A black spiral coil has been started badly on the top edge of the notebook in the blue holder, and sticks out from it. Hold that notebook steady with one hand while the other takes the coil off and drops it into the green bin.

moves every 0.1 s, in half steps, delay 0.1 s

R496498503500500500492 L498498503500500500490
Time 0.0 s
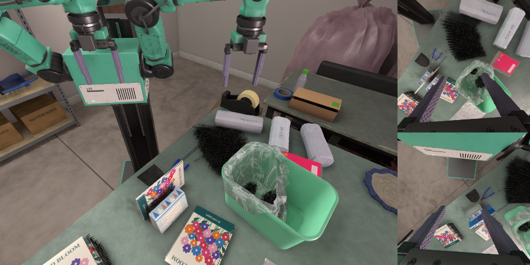C543 R432574386500600500599500512080e361529394 L532575385500600500599500512080e463527409

R500504496500502500500 L502496513507500499500
R506514485501508498487 L511494529520498497479
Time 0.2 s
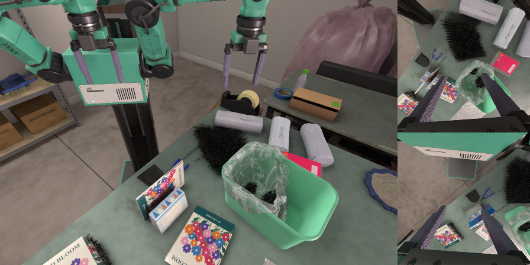C543 R432574386500600500599500512072e361529394 L532575386500600501599500512079e463527409

R511524472504514497500 L518492549534496496500
R516532459506518497492 L524488564547494494490
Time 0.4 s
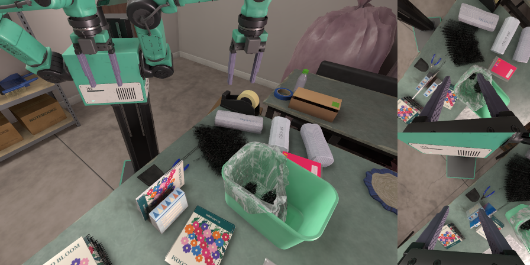C543 R433577383501600501600499508065e362530393 L534574390501599511599497512059e464528408

R520540449506520497500 L520476571559492492500
R522546444505524496492 L508462571568492490490e511530460
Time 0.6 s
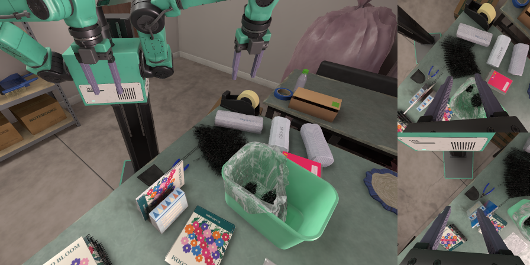C543 R435581378502600504600498500057e363532390 L537572397503595530599492514049e466530404

R523548442505526496500 L496452564570492489500e502534460
R522548441506526494493 L485442556571490487489e493540455
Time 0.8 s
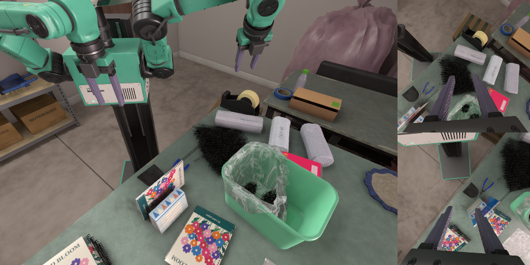C543 R438586371503600506600497491049e365534387 L538568404505585553598485514039e468533400

R522548441506526494500 L472434546571488487500e486544455
R524548440507526495492 L461430533573488488490e482546458
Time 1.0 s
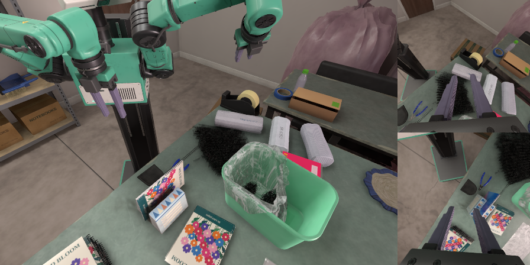C543 R441591365506600508598496481042e368537384 L536562410506567574596477513028e467537395

R524546440507526495500 L451428523571484492500
R524546440505526496500 L438426513570478494500
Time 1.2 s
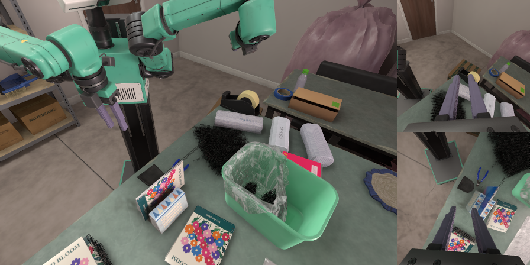C543 R444597358508599511596495471034e371541381 L531554413505545589595470510018e465542391

R525546443505526496500e535536478 L425428506565470495500e487582449
R524546445505524496500 L415434500557462493500e499620440
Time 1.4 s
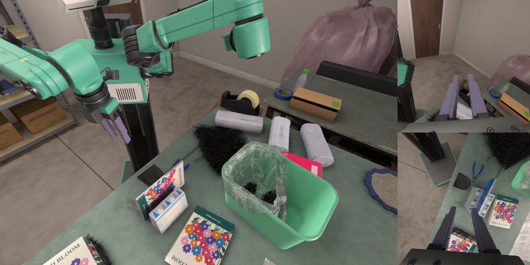C543 R447602351510599512592495461034e375545378 L525546414497521598593465511018e463547387

R523542447503524495500 L412444494548456493500e522642448
R521540450503522495500 L410458488539452492500e548646467
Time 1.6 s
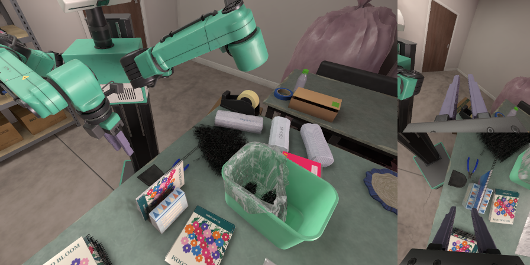C543 R449608345513598514588495453034e379549376 L515539413482502598590459517018e462560381

R522540453505520496500e536562481 L409468486531450490500e563628490
R524546454505520496500e544574483 L404478483522442485500e590620512
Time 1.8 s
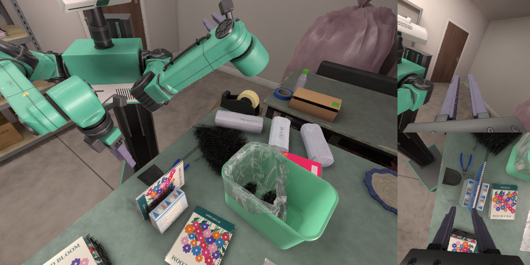C543 R452612339515598514584495446034e382554374 L506536412464490593584453527018e466575377

R525556456505522496500e551582492 L398492477516436479500e613606532
R521558475502516497500e540568498 L402512466510434474500e630592562
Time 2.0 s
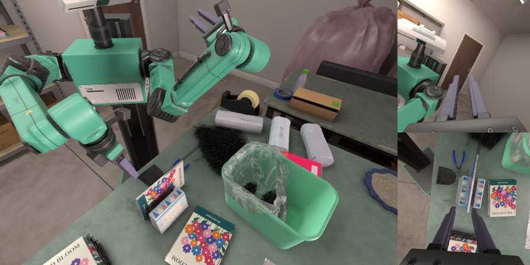C543 R455618333518597516579495439034e387562372 L495534409444487582573446541018e475588378

R515554494 L409532458504434468500e629566577
R507540504498502499500 L421550453500438463500e625540596
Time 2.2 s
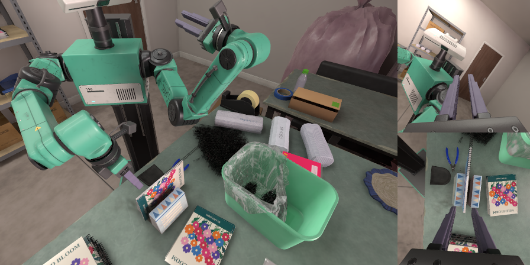C543 R457625331519597516576495435034e391570371 L485536405425492565555437555018e489598383

R501528507 L433566451496442459500e612518602
R500514504 L452582447494448450500e599496609
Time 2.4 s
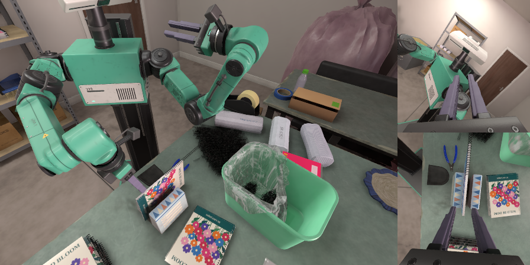C543 R458629331520597515576495435034e392572371 L478542399412504547532431565018e502603393

L466596446492452445500e584478607
R496498503 L482606451490458440500e567466602
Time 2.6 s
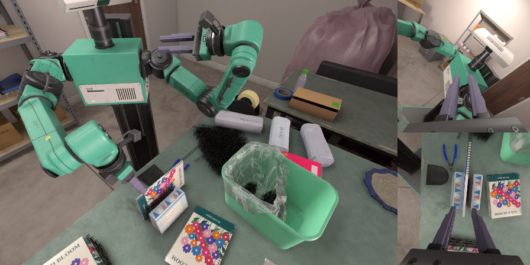C543 R458630331520597515576495435034e392573371 L473552393407522530506429571018e513603405

L495610456490464437500e550458590
L506616460489468434500e539448589
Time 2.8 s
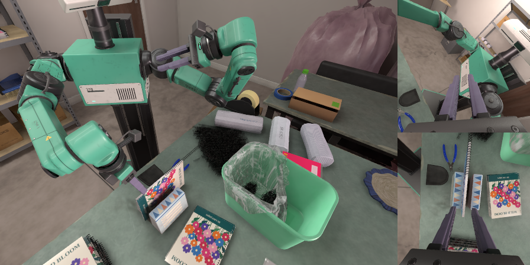C543 R458630331520597515576495435034e392573371 L472564388411544515479433572018e520599416

L513620461490472432500e531434591
L522624464489478430500e518440570
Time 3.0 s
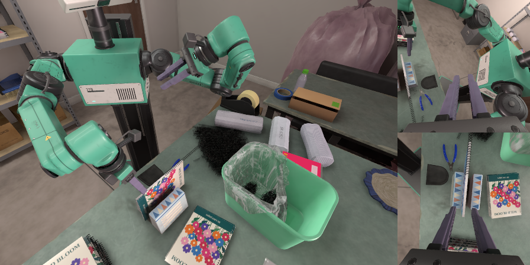C543 R458630331520597515576495435034e392573371 L473577383424564504456444570018e525594425

L531626465486482430500
L538624466484484431500
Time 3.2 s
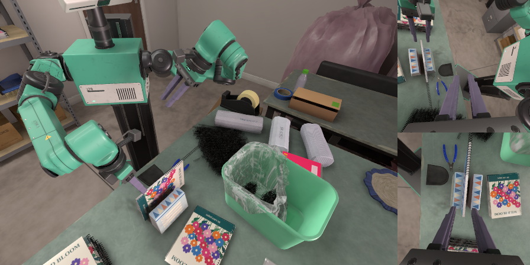C543 R458630332520597515576495435034e392573371 L476591379443582496438461568018e527588434

L544620470482488435500e498516515
L547604478482492442500e497534510
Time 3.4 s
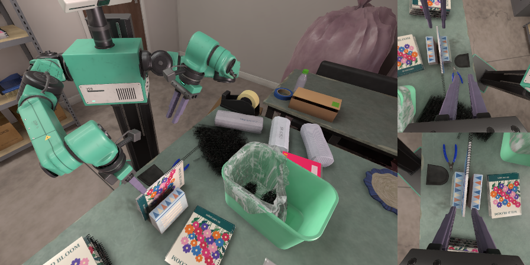C543 R458630331520597515576495435034e392573371 L481605375466593488427482566018e527587436

L542586487484496452500e497536514
L532564493486498464500e496522519
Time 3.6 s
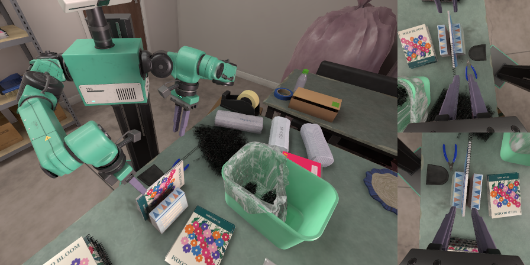C543 R458630331520597515576495435034e392573371 L486616373486597482424501565018e527591437

L523542497490500476500
L512520500496500486500
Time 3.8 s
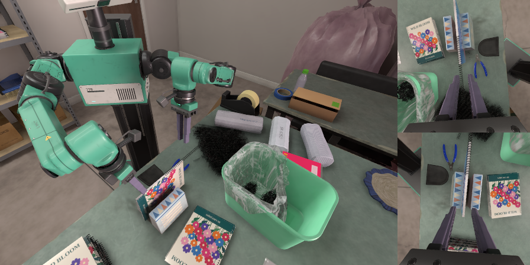C543 R458630331520597515576495435034e392573371 L489623372498597477424513564018e526594440

L502506501498500495500
L499500502
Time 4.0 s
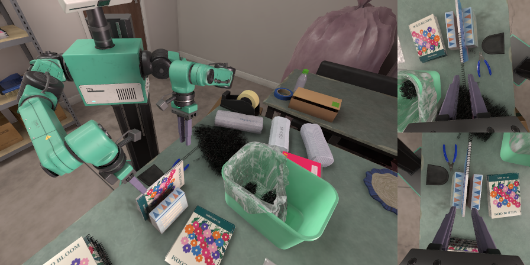C543 R458630331520597515576495435034e392573371 L490624372501597476425517564018e526595440

hold
hold
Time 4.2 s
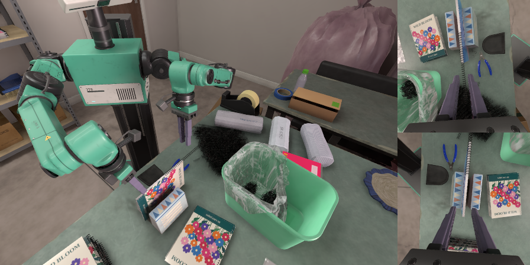C543 R458630331520597515576495435034e392573371 L490624371501597476425517564018e526596440

hold
R495498504
R494498506 L495498504
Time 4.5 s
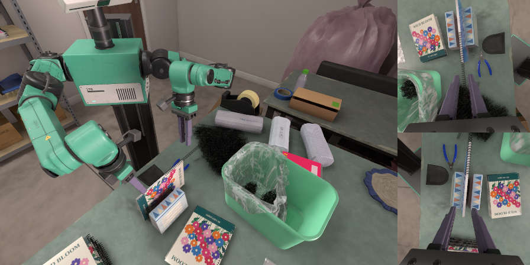C543 R458630331520597515576495435034e392573371 L490624372501597476425517564018e526596440

hold
hold
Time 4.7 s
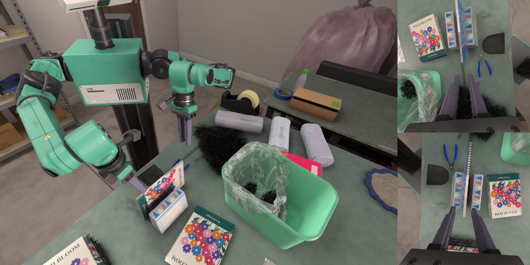C543 R458630332520597515576495435034e391573371 L490624372501597476425517564018e526596440

L498498503
hold
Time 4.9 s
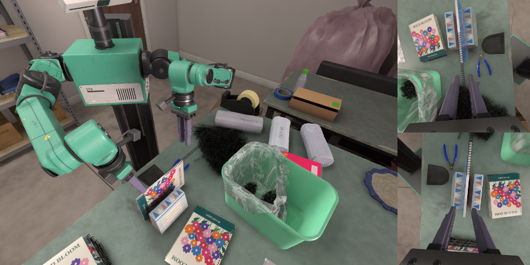C543 R458630332520597515576495435034e391572371 L490624372501597476425517564018e526596440

R498502503 L499502502
R501516503 L500516496
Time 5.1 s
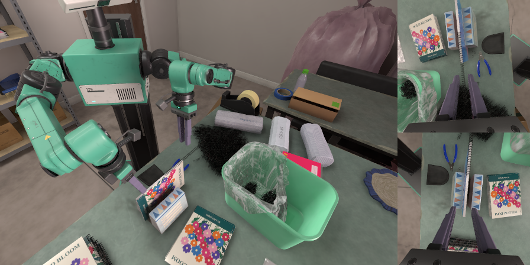C543 R458630332520597515576495435034e391572371 L490624372501597476425517564018e526596440

R506534501 L503530490
R510548503 L502542488
